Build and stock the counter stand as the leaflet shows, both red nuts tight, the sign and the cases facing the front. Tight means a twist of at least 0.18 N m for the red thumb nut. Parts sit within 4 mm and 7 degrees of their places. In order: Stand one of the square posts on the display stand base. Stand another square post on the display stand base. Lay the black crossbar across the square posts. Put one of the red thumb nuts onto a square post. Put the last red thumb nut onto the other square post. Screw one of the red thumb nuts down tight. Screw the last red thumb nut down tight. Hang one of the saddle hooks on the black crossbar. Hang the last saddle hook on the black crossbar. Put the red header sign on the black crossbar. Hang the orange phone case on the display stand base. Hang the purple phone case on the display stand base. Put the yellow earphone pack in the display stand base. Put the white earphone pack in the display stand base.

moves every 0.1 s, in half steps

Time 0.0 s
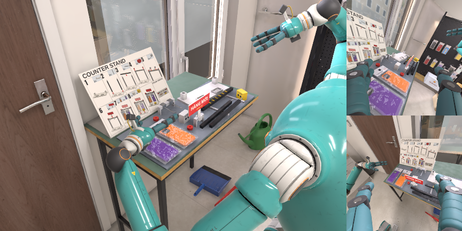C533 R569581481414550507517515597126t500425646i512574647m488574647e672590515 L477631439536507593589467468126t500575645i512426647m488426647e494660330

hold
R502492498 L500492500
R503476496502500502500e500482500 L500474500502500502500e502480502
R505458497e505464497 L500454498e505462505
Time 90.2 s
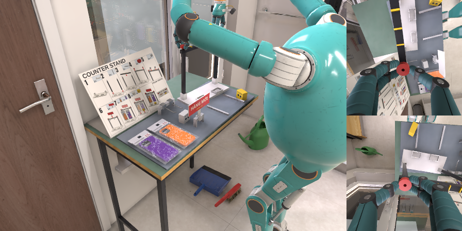C533 R550603592500600500435500424019t500481645i512518646m488517647e625543591 L504603549500600501551501414019t500518645i512482646m488483646e508563476

R500500500500564500500t500498500i500502500m500502500 L500500500500526500500t500502500i500498500m500498500
R500500500500524500500t500497500i500503500m500504500 Lt500503500i500497500m500496500
Ri500503500 Li500497500
Rt500498500 Lt500502500m500497500
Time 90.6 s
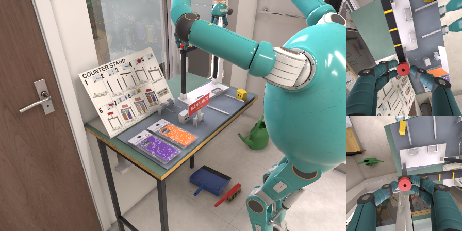C533 R550604592500600500421500439026t500478645i512522646m488521647e625542590 L504603549500600501544501410025t500521645i512478646m488479646e508563476

R500500500500492500500i500501500m500503500 L500500500500492500500t500502500i500499500
R500500500500462500500t500499500m500502500 L500500500500456500500
R500500500500428500500 L500500500500416500500t500502500
R500500502500412500500t500499500 L500500500500398500500
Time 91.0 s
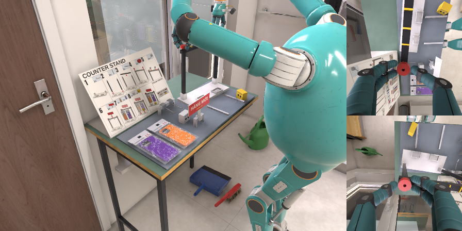C533 R550603592500600500449500414028t500477645i512522647m488523647e625543591 L504603549500600501577501436028t500523645i512478646m488478646e508563476

R500500502500410500500 L502500500500396498500
R498500502500410500500e497508504 L502500502500394498500
R498500500502410500500 L500500502498394500500e506486501
R498500500502410500500 L500500502498394500500
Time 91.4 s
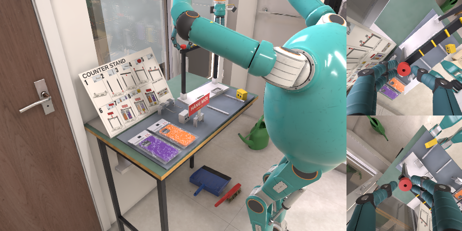C533 R550603592500600500514500401029t500477645i512522647m488523647e625546592 L504603549499600500600500510028t500523645i512478646m488478646e508561476

R500498500500410500500 L500496502500394500500
R500502500500410500500 L500502502500394498500
R498500500500408500500 L498500502500394498500
R498500500500410500500 L498500500500394500500
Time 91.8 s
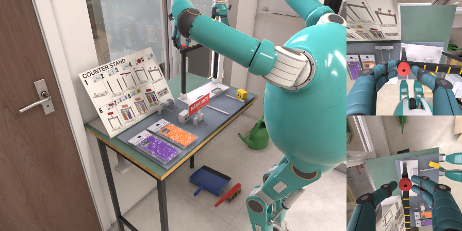C533 R550603592500600500573500432029t500477645i512522647m488523647e625549593 L504603549500600500562500578028t500523645i512478646m488478646e509560476

R500500498500410500500 L498500500500394500500
R500500498500410500500 L500500502500394500500
R500500500500410500500 L498498502500396498500
R500500498500410500500e502506502 L498500500500396498500
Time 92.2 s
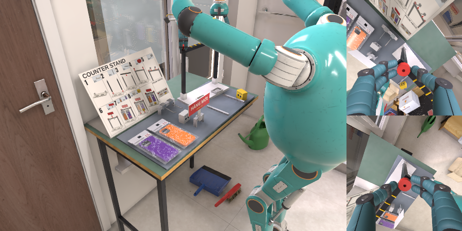C533 R550603592500600500600500492029t500477645i512522647m488523647e624552595 L504603550500600501489499599028t500523645i512478646m488478646e510558476

R500500498500410502500 L498500498500394500500
R500498498500410502500 L500500498500392500500
R502502500500408500500 L500500500500392498500
R500500500502408500500 L498500500500394498500
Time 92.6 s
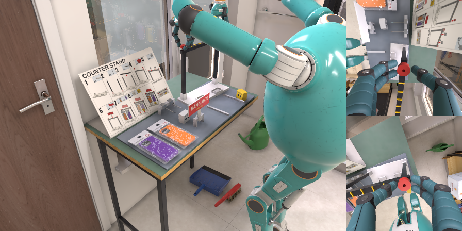C533 R550603591500600500582501557029t500477645i512522647m488523647e624554596 L504602549500600501421499561028t500523645i512478646m488478646e510557475

R500500500502410500500 L498500500498394500500
R502500498500410500500 L500498498498394500500
R502500498500410500500t500503500i500496500m500495499e502504502 L500498498500394498500t500497500i500504500m500504500
R502498500500410500500t500504500i500495500m500494499 L498500498500394498500t500496500i500505500e503484494
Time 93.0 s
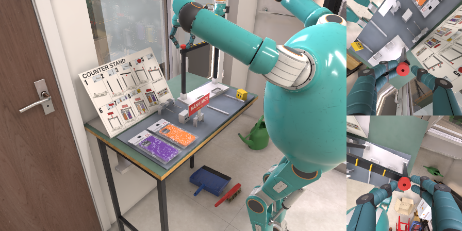C533 R550603591499600500536500593028t500477645i512522647m488522647e624556596 L503602549500600500400500496028t500523645i512478646m488478646e511555475

R502498500500416500500m500494500 L500500498500402500500m500504500
R502500500500448500500t500504500i500495500m500495500 L500500498500440500500t500496500i500505500m500504500
R500500500500482500500t500499500i500499500m500496500 L500500500500478500500t500501500i500505500m500499500
Rt500503499i500496499m500498499 Lt500497499i500502499m500503499
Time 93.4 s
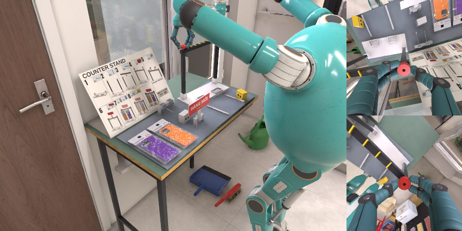C533 R550603591499600500497500600021t500480646i512519647m488516647e624557597 L503602549500600500413500451021t500520645i512483647m488481647e511552474

R500500500500506500500t500508497i500493497m500496498 L500500500500508500500t500492497i500505498m500506498
R500500500500538500500t500513495i500491496m500494497 L500500500500546500500i500504498
R498500500500574500500t500512496i500491497 L500500502500584500500t500494498i500503499m500504499
R498500500500590500500i500491497m500494498 L500500502500602500500t500494498i500504498m500505499
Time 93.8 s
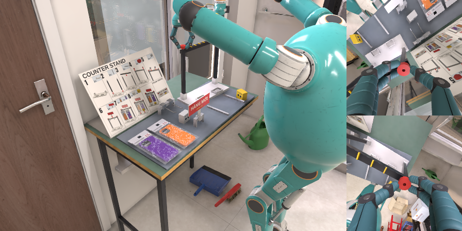C533 R550603591500600500533500595018t500481645i512518646m488515646e624556597 L503602549500600500400500491019t500519645i512483646m488482646e511554475

R498500500500592500500t500507498i500493498m500496499e501484494 L500500502500606500500t500493498i500505498
R498500502500594500500 L500500502502606502500t500492498i500506498m500506498
R500500502500594500500 L502498502502606502500t500491497i500507498m500507498
R500500502500594500500 L502500500500606502500
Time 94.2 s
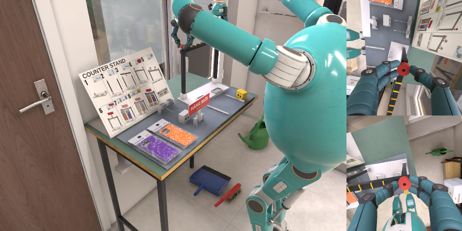C533 R550603591500600500581500558019t500481645i512518646m488515646e624554596 L503602549500600501418499557018t500518645i512484646m488483646e510556475

R500500502500592500500 L502500500500606500500t500490496i500508497m500508497
R500500502500592500500 L502500502500606500500
R500500502500592500500 L502500502500606502500t500489496i500509497m500509497
R500500502500594500500e501482492 L502498500500606502500
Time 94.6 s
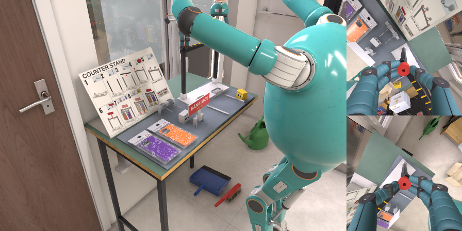C533 R550603592500600500599500484019t500481645i512518646m488515646e624552595 L504603550500600500493500600018t500518645i512484646m488483646e510558476

R500500502500594500500 L502498498500606502500
R500500500500594500500 L502500498502606500500
R502500500498592500500 L502500500500606500500
R502500500500592500500 L500500500500606502500
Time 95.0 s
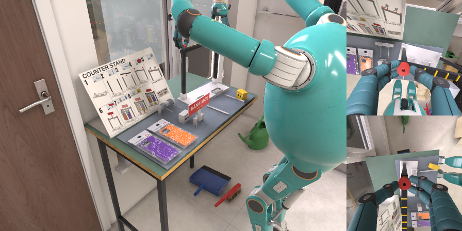C533 R550603592500600500565500424019t500481645i512518646m488515646e625549594 L504603549499600500566500575018t500518645i512484646m488483646e509560476

R502500502500594500500 L502500498500608500500
R502500500500592500500 L500498498500606500500
R502500500500592500500 L500498498500606500500
R502500500500594500500e503482490 L500500498502606500500e497500495
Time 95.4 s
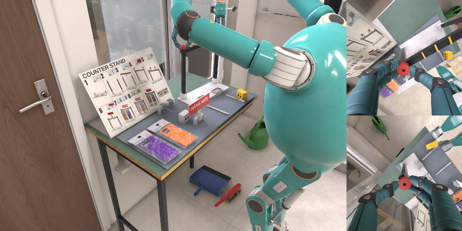C533 R550603592500600500501500400019t500481645i512518646m488515646e625547593 L504603549500600501600500505018t500518645i512484646m488483646e509562476

R502500500500594500500 L500500498502608502500
R502500498500592500500 L498498498500606502500
R502500498498592500500t500506498i500495498m500497499 L498498498500606500500t500492497i500506498m500506498
R502500500498594500500t500502500i500498500m500499500 L500500498500606500500t500497499i500502499m500502499
